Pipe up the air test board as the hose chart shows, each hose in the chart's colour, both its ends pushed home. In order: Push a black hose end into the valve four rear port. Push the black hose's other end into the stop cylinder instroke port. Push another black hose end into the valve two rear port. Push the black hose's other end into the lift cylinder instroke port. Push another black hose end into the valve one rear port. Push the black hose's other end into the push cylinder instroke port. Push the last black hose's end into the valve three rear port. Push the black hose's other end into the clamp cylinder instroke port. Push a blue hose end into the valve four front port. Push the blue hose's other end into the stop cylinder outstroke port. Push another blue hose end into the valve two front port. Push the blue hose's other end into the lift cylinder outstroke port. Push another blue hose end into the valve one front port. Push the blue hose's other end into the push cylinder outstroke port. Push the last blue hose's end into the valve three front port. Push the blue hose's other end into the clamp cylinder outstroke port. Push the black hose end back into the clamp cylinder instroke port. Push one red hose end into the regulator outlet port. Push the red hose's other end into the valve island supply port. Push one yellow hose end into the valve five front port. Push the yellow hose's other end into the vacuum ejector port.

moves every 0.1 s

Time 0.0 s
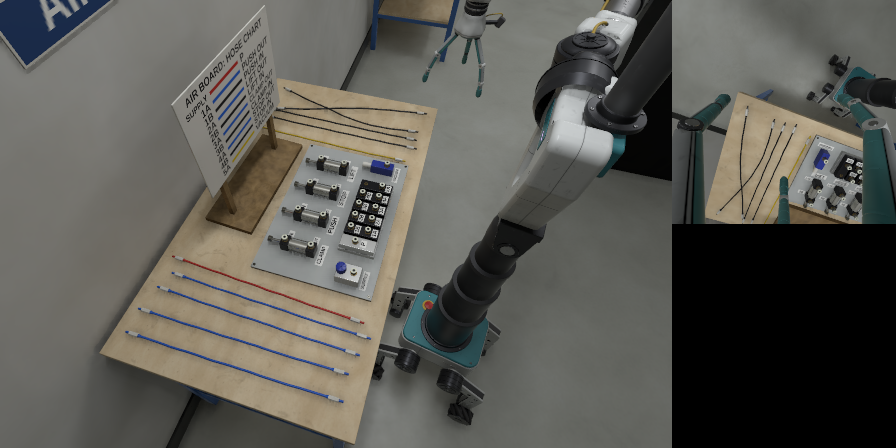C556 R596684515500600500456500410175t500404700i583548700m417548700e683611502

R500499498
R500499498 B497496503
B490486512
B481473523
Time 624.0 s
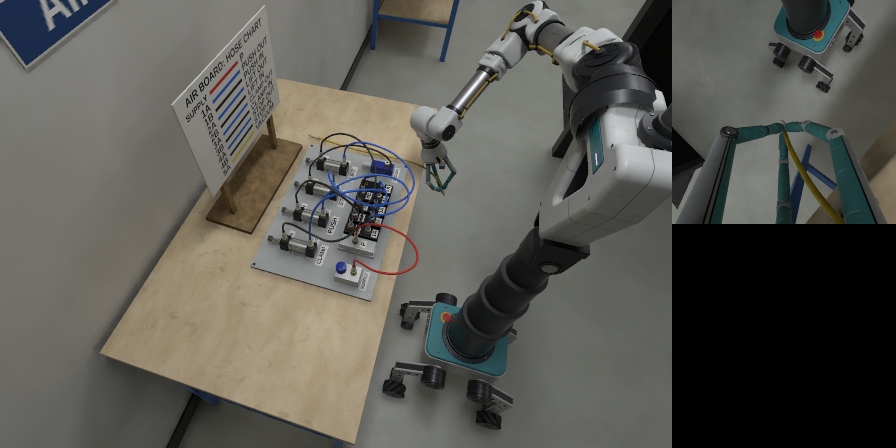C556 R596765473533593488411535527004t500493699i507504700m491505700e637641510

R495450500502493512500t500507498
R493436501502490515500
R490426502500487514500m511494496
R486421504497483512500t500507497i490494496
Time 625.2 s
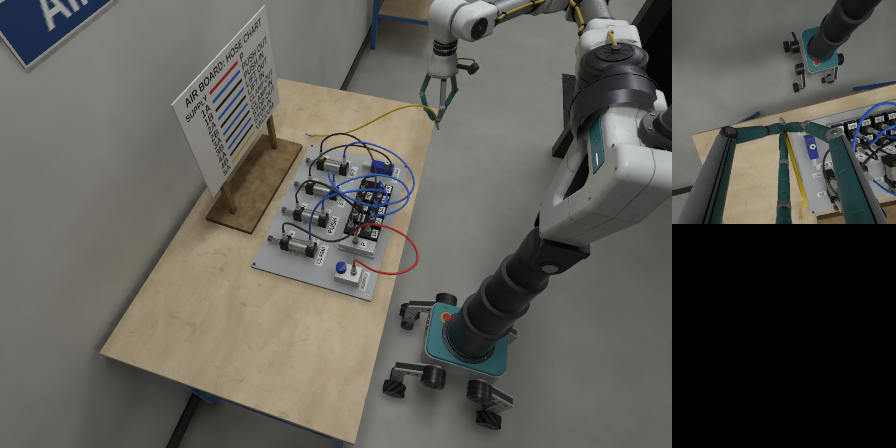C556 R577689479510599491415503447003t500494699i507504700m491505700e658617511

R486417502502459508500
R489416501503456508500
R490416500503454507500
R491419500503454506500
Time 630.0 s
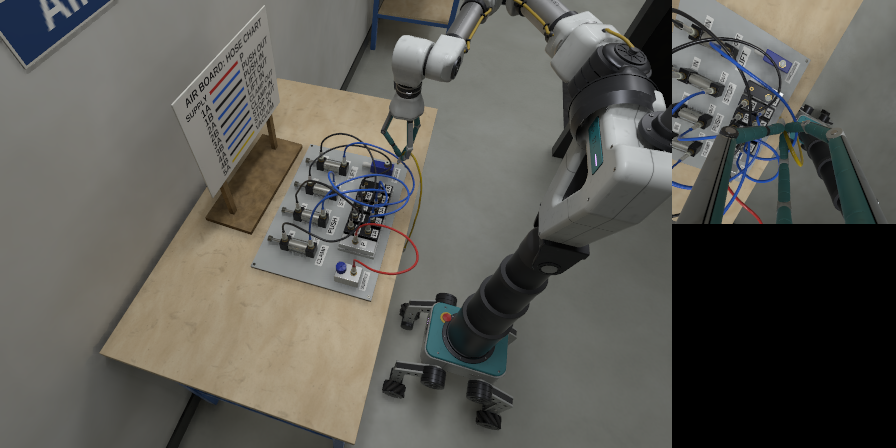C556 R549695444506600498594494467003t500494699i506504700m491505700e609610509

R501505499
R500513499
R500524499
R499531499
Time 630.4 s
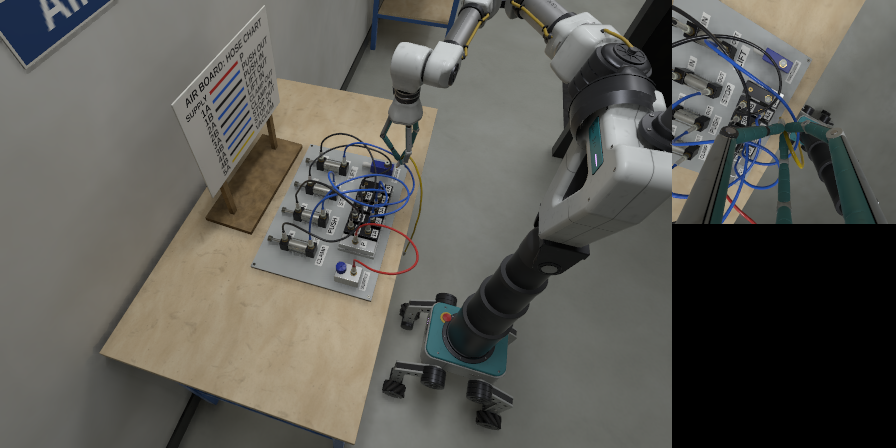C556 R549700444506600498594494467003t500494699i506504700m491505700e608612509

R497535500
R494534501
R490529502e493510498
R487522503
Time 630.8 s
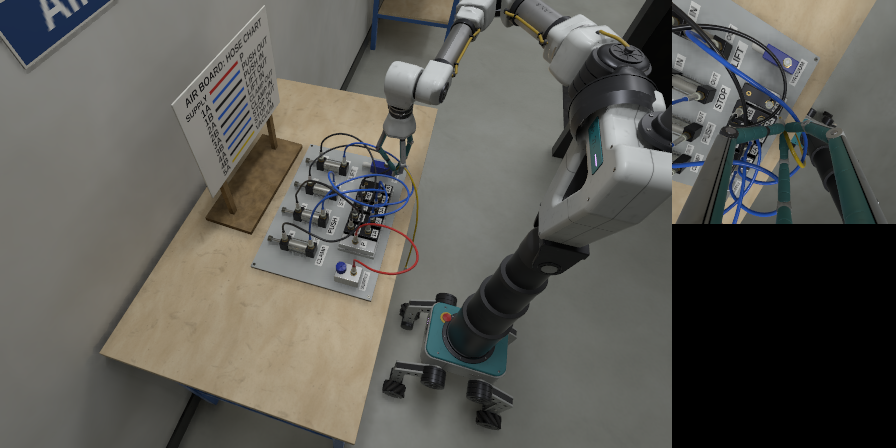C556 R546712445506600498594493467003t500494699i506504700m491506700e606617508

R485515504
R486510503
R490506502
R494502501
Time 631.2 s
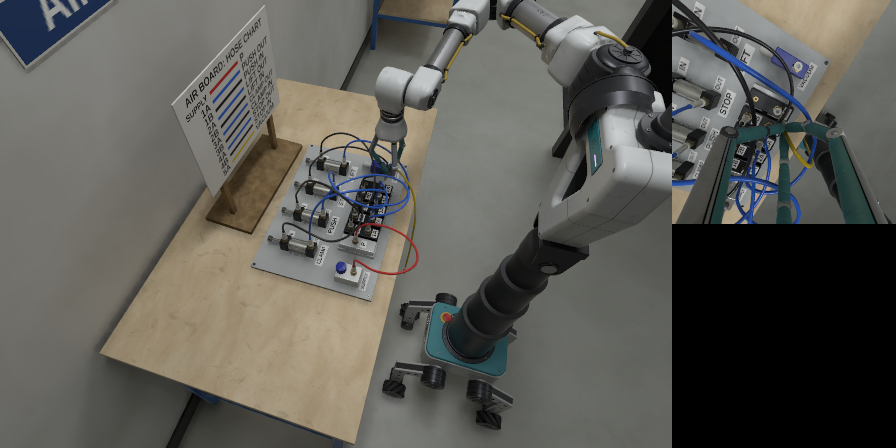C556 R542716446506600498594493467003t500494699i506504700m491506700e603618507

hold
R499499499
hold
hold
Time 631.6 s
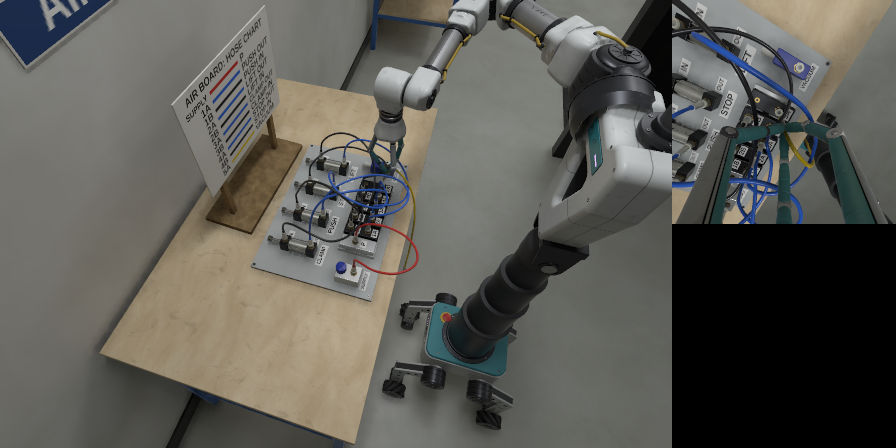C556 R541716447506600498594494467003t500494699i506504700m491506700e602618507

hold
hold
hold
hold
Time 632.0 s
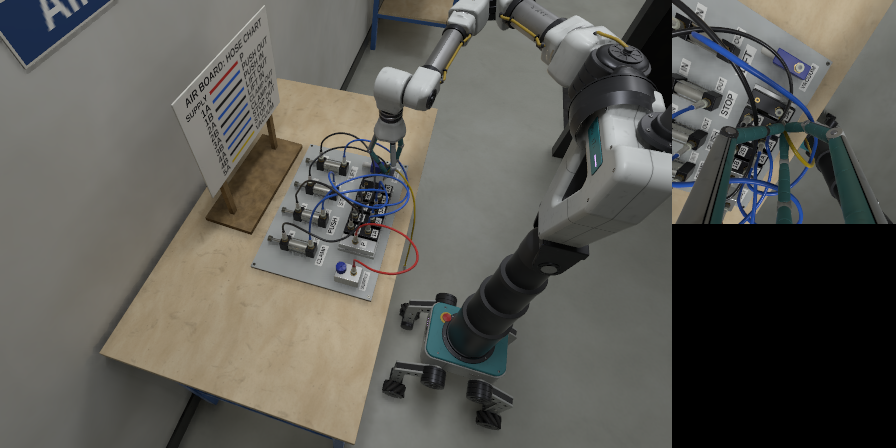C556 R541716447506600498594494467003t500494699i506504700m491506700e602618507

hold
hold
hold
hold
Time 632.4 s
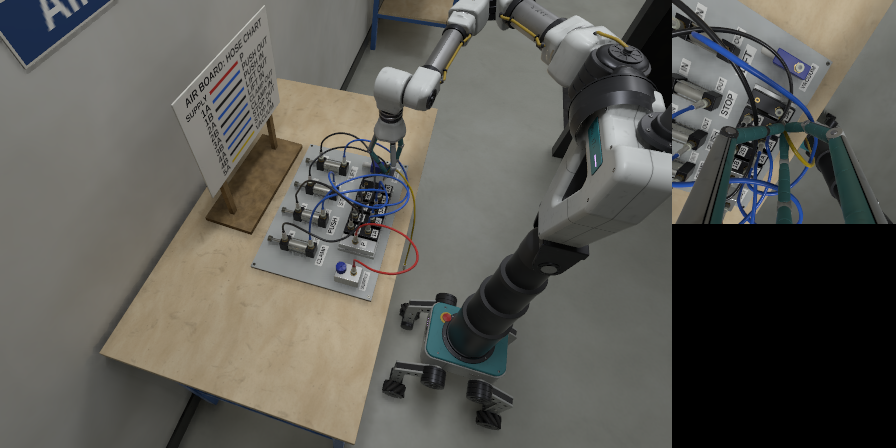C556 R541716447506600498594494467003t500494699i506504700m491506700e602618507

hold
hold
hold
hold
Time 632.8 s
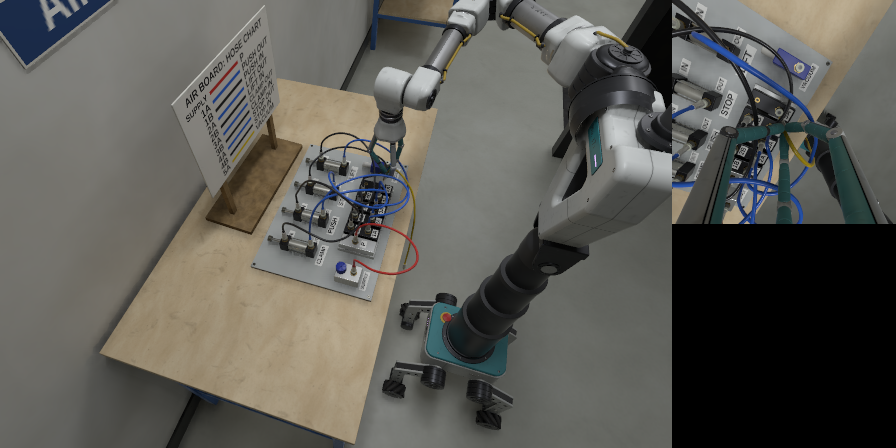C556 R541716447506600498594494467003t500494699i506504700m491506700e602618507

hold
hold
hold
hold
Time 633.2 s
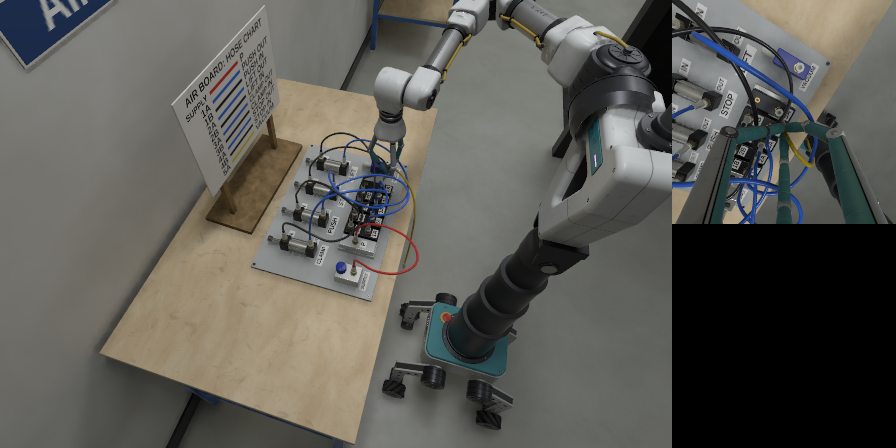C556 R541716447506600498594494467003t500494699i506504700m491506700e602618507

hold
hold
hold
hold
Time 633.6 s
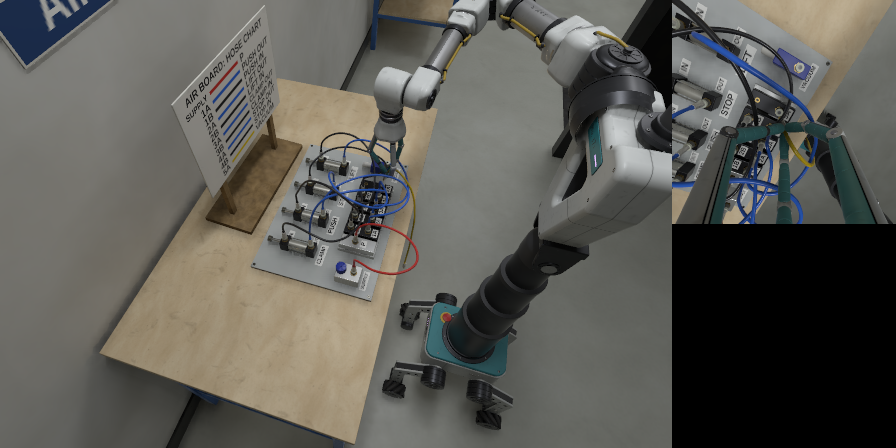C556 R541716447506600498594494467003t500494699i506504700m491506700e602618507

hold
hold
hold
R500505501
R500510504
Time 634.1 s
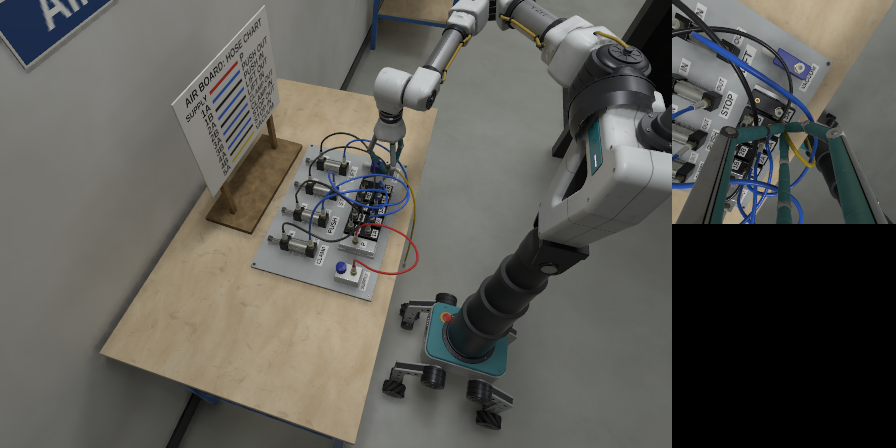C556 R541717447506600498594494467003t500494699i506504700m491506700e602618507

R500513503
R500511500
R501508497
R501506496
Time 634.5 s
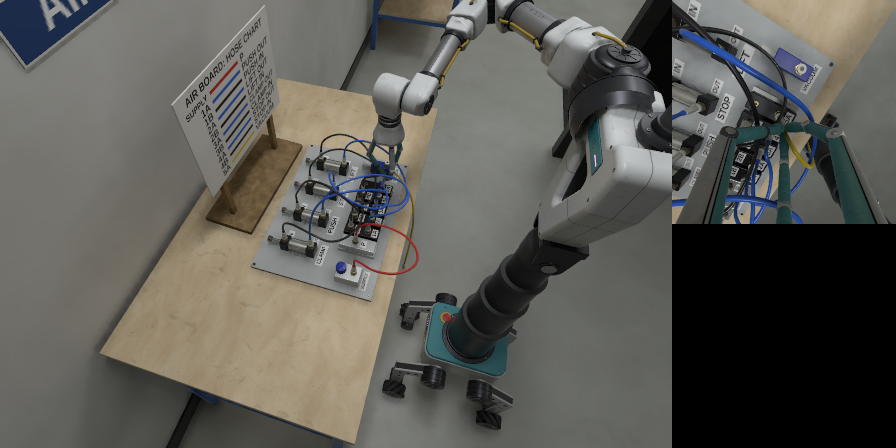C556 R541721447506600498594494467003t500494699i506504700m491506700e602621507

R501505497
R501504497
R501503498
R500503498
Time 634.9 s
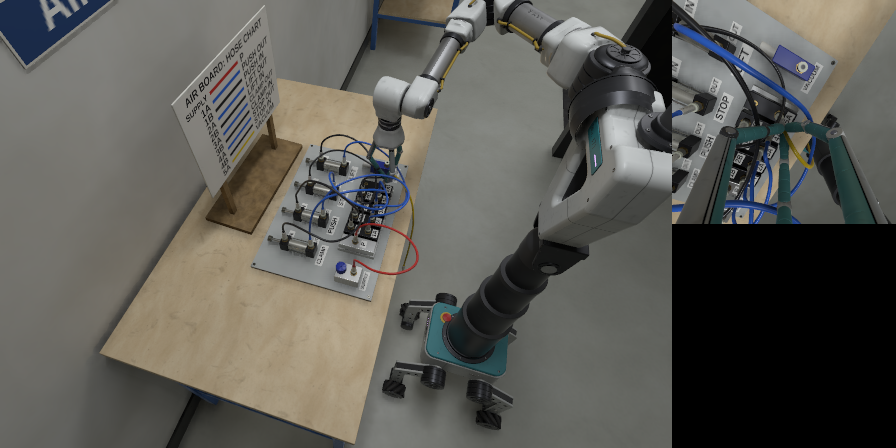C556 R541722447506600498594494467003t500494699i506504700m491506700e601622506

R498502500
R496501502
R494501504
R494501505
